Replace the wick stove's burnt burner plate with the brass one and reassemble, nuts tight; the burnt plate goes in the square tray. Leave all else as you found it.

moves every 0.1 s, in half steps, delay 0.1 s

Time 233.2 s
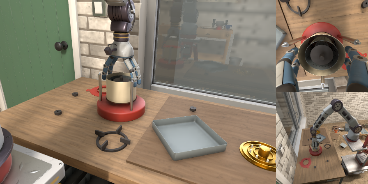C522 R486563436500600500414500550122t518431647i518569647m482569647r482431647e460433375

Rt500503500i500496500m500496500r500504500
Rt500503500i500495500m500496500
Rt500501500i500495500m500501500r500499500
Rt500501501i500496501m500496501r500504501
Rt500508502i500488503m500487503r500514503
Rt500514503i500480503m500478503r500523503
Rt500516503i500477503m500476503r500525503
hold
Ri500477503
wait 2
R500486500
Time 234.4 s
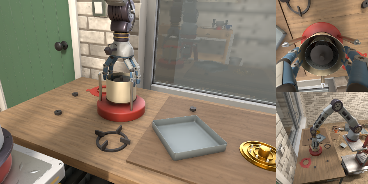C522 R486563436500600500414500550113t518435647i518564647m482564647r482435647e460433375

R500466500
R500434500
R500412500
R500396500
R500396500
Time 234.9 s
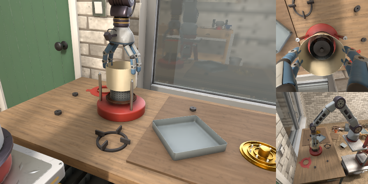C522 R486548436500600500414500550113t518435647i518564647m482564647r482435647e458427369

R500416500
R500444500
R500474500
R500490500
hold
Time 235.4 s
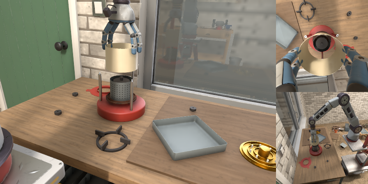C522 R486532436500600500414500550113t518435647i518564647m482564647r482435647e455421361

R500500500
hold
hold
R488496492
R472492479
R448492458
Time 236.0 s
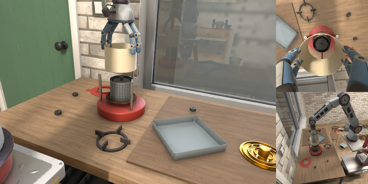C522 R484532435500600500414500550113t518435647i518563647m482564647r482435647e454420361

R426498441
R409498429
R403500424
R401506423498500501500
R407518426
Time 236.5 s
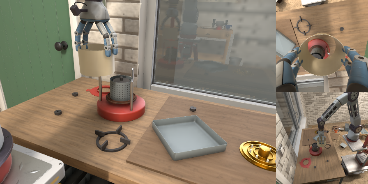C522 R463532418501600500414500550112t518435647i518563647m482564647r482435647e444411347

R425552440
R446586456
R465612472
R472618479
R478620482
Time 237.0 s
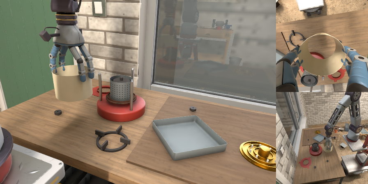C522 R447552406500600500414500550112t518435647i518563647m482564647r482435647e438411348

R479614484
R487596490
R495572497
R499548498
R499532498t500510502i500483503m500483503r500518503
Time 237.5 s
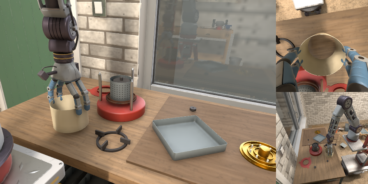C522 R443577403500600500414500550112t518435647i518563647m482564647r482435647e439424370

Rt500503500i500494501m500494501r500506501
R500504500t500499500i500501500m500501500r500499500
hold
Ri500501500m500501500r500499500
Rt500499500
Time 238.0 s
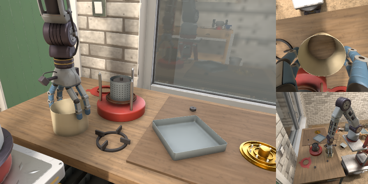C522 R443580403500600500414500550117t519433647i518566647m482566647r482433647e440427373

Rt500497500i500503500m500503500r500498500
Rt500493500i500508500m500507500r500493500
Ri500508500m500507500
Ri500505500r500496500
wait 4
R500480500
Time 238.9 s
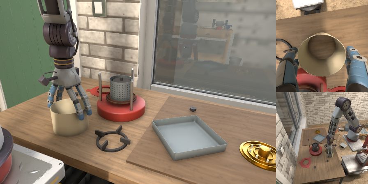C522 R443580403500600500414500550126t519426647i518574647m482574647r482426646e440427374

R500456500
R504424502
R509402505t500502499i500498500m500498500r500502500
R519386513t500506499i500494500m500495500r500506500
R530388524t500508500i500491500m500492500r500509500
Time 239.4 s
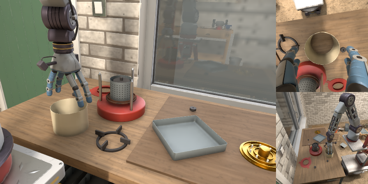C522 R444565403500600500414500550126t519426647i518574647m482574647r482426647e439418361

R555416543t500510500i500490500m500490500r500510500
R578448561t500505500i500499500m500499500r500502500
R593478574t500504501i500493502m500493502r500508502
R599492577t500497500i500499500m500499500r500502500
R601500580t500500499i500497499m500497499r500504499
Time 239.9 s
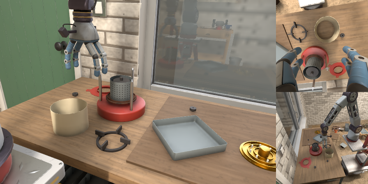C522 R460546416499600500414500550112t519437647i518565647m482565647r482436647e444414353

R597502578t500502500r500501499
R587510569i500501499m500501499r500499499
R571522556t500507501i500492501m500492501r500509501
R543532534t500501500i500499500m500499500r500499500
R519536513t500501500i500496501m500496501r500504501
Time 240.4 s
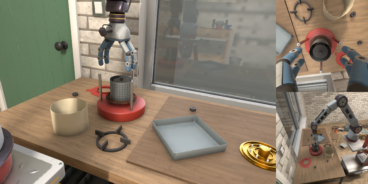C522 R484548435499600499414500550105t519439647i518561647m482561647r482441647e457425367

R505524503t500499499i500502499m500502499r500496499
hold
hold
hold
Ri500501500
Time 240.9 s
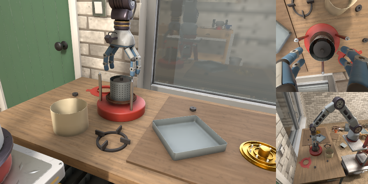C522 R486553436500600500414500550103t519441646i518559646m482560646r482440646e459429370

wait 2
R498512501
R498526501500498500500
R500542500
R500548500
R500544500
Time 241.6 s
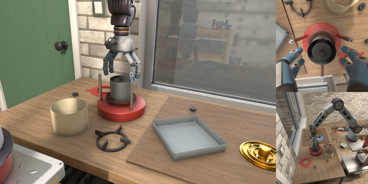C522 R486560437500600500413500550104t519441646i518560646m482560646r482440646e459431373

R499532498
R499516498
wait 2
Rt500502500i500498500m500498500r500503500
Rt500505500i500495500m500494500r500506500
Ri500495500r500506500
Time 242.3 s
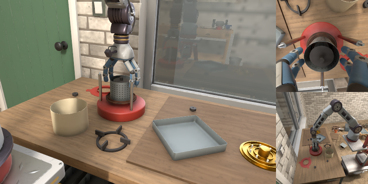C522 R486565436500600500413500550102t519441646i518559646m482559646r482441646e461434376

Ri500494500m500494500r500506500
Rt500502500i500494500m500494500r500506500
Ri500494500m500494500r500506500
Rt500502500i500494500m500494500r500506500
Rt500503500i500494500m500494500r500501500
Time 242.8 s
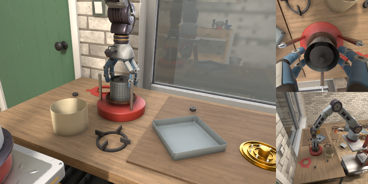C522 R486565436500600500413500550089t519446646i518551646m482550646r482449646e461434376

Rt500504500i500494500m500499500
Rt500504500i500500501
Rt500500501i500499500m500498500r500502500
Rt500505500i500490500m500489500r500511500
Rt500511500i500480499m500481499r500519500
Rt500516499i500476498m500476498r500525499
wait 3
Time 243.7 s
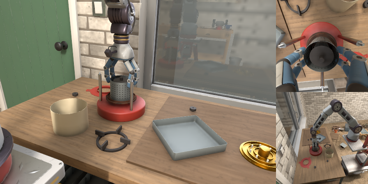C522 R486565436500600500413500550080t519450646i518547647m482547646r482450646e461434376

hold
R500484500
R500464500
R501436502
R500414500
R500396500
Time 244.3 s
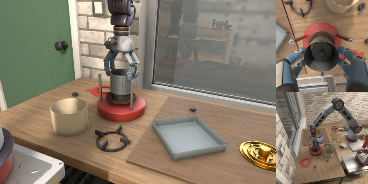C522 R486556437500600500413500550080t519450646i518547647m482547646r482450646e459431373

R500394500
R500416500
R500446500
R500474500
hold
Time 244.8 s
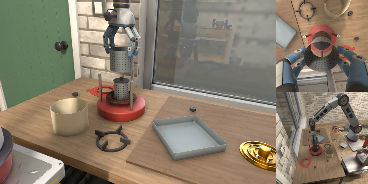C522 R486535437500600500413500550080t519450646i518547647m482547646r482450646e455422363

hold
hold
R483500504
R459500507
R429498514
R406498517
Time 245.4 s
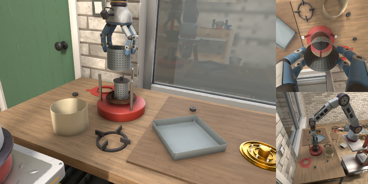C522 R482534437500600500413500550080t519450646i518547647m482547646r482450646e453421362

R388500521
R384502519
R386512521
R394528519
R417562516
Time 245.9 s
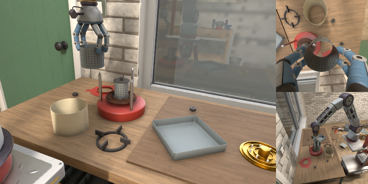C522 R454535442500600500413500550080t519450646i518547647m482547646r482450646e441420364

R439592511
R454610509
R458612508
R464612506
R470608504
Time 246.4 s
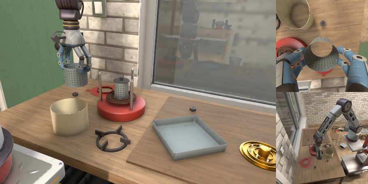C522 R437559446500600499413500550080t519450646i518547647m482547646r482450646e434430378

R481588502
R491566502
R498542501
R501528502t500511500i500483499m500483499r500518500
R502514499t500504500i500494500m500494500r500506500
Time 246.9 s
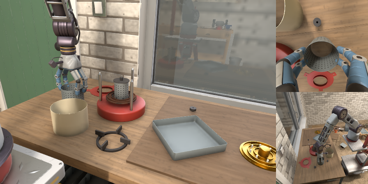C522 R432580446500600500413500550080t519450646i518547647m482547646r482450646e432442389

R500504500t500499500i500501500m500501500r500499500
hold
Rt500499500i500501500m500501500
Ri500501500m500501500r500499500
Rt500497500i500503500m500503500r500498500
Rt500494500i500508500m500508500r500494500
Rt499493500i500509500m500509500r500493500
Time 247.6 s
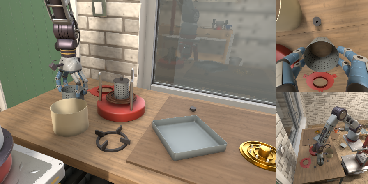C522 R433582446500600500413500550086t519448646i518549647m482549646r482447646e432443389

Rt499496500r500495500
Rm500503500r500499500
hold
hold
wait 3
R500480500
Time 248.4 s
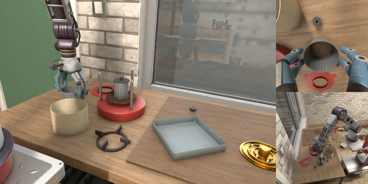C522 R433582446500600500413500550100t518442646i518558647m482558646r482442646e432443389

R500454500
R507418499
R513396497t500504500i500498500m500498500r500503500
R529382494t500507500i500495500m500494500r500507500
R546386491t500510500i500492500m500491500r500510500
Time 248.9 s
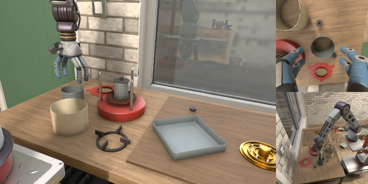C522 R435563446500600500413500550098t518444646i518557647m482557646r482443646e433434381

R574404486t500510500i500490500m500489500r500511500
R599430482i500489500m500494500r500506500
R617464480t500505500i500495500m500495500r500506500
R626488478t500503500i500495500m500495500
R629500478t500497500i500495500m500493500r500508500
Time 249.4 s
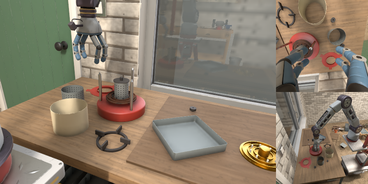C522 R459544442499600500413499550074t518455647i518545647m482546646r482455646e443423368

R624504479i500499500m500499500r500502500
R603522481t500499500i500499500m500499500
R575542485i500499500m500499500r500500501
R542548492t500507500i500491500m500491500r500508500
R516544497t500501500i500501500m500500501r500499500
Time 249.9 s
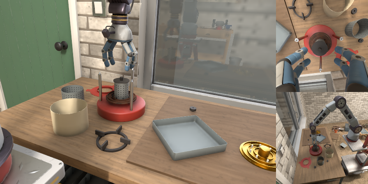C522 R485550437499600500413499550072t518454647i518542647m482542646r482458647e457427368

R502528499t500502500i500502500m500502500
R498510501r500495500
hold
hold
R500500500
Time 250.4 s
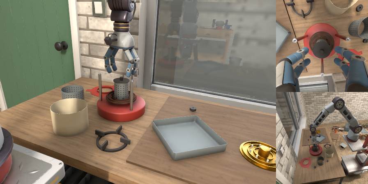C522 R486555437500600500413500550069t518457647i518542647m482543646r482457646e459429371

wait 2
R500516500
R500532500502502499500
R500548500
R500552500
R500548500
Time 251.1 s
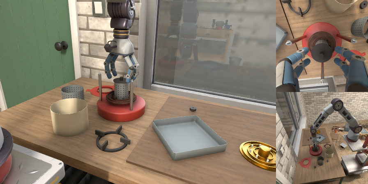C522 R486562437500600500414500550069t518457647i518542647m482543646r482457646e460432374

R500536500500500500500
R500520500
hold
hold
Rt500502500i500498500m500498500r500502500
Rt500505500i500495500m500495500r500505500
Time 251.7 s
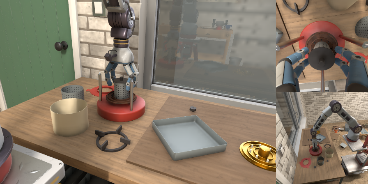C522 R486569437500600500414500550069t518457647i518542647m482543646r482457646e461436377

hold
Rt500505500i500495500m500495500r500505500
Rt500505500i500495500m500495500r500505500
Rt500505500i500495500m500495500r500505500
Rt500505500i500495500m500495500r500505500
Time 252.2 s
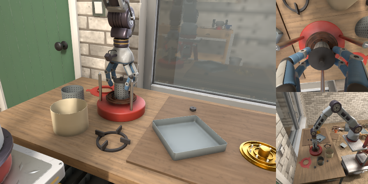C522 R486569437500600500414500550056t518464647i518536647m482536647r482464646e461436377

Rt500505500i500495500m500495500r500505500
Rt500505500i500495500m500495500r500505500
Rt500499500i500495500m500495500r500505500
Rt500501500i500498500m500498500r500501500
Rt500506498i500492498m500492498r500507498
Rt500512498i500486497m500487497r500514497
Rt500514496i500482495m500483495r500518495
Rt500512497m500484496r500517496
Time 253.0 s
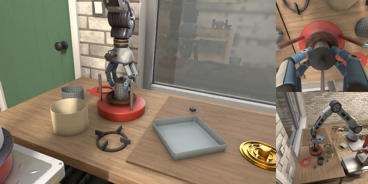C522 R486569437500600500414500550045t518470646i518530647m482530646r482470646e461436377

Rr500516496
Rm500484496
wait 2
R500484500
R500464500
R500434500
R500412500
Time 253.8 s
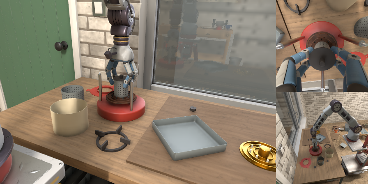C522 R486565437500600500414500550044t519470646i518530646m482530646r482471646e461434376

R500396500
R500396500
R499418498
R500444500
R500474500
